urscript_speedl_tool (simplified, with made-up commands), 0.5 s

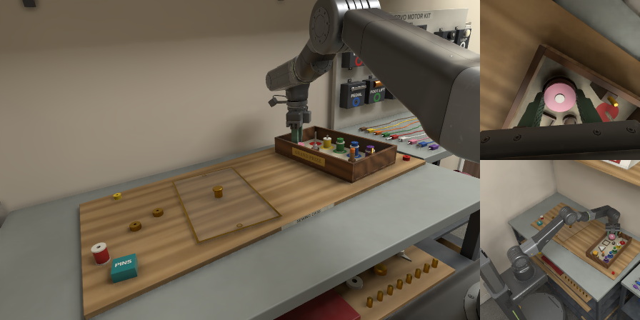R 174 331 926, 0 100 0, 41 0 91, 47. Base. Camera 381, -3 38 93, 100 9 0

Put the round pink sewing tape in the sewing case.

speedl(in_tool([0.000, -0.001, 0.008, 0.01, 0.00, 0.00]), a=5)
rq_move(110)
set_base([0.000, 0.000, 0.000])
